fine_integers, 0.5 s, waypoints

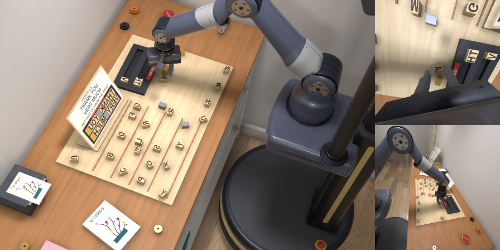R 587 24 65, 1 0 -100, 87 50 1, 36. Base. Camera 114 1169 1617, 17 -52 -84, -93 -37 4
58735,2400,6514,15681,27192,98,3637,0,0,0

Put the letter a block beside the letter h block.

58825,2393,3249,15863,27109,69,3637,18,-23,-2
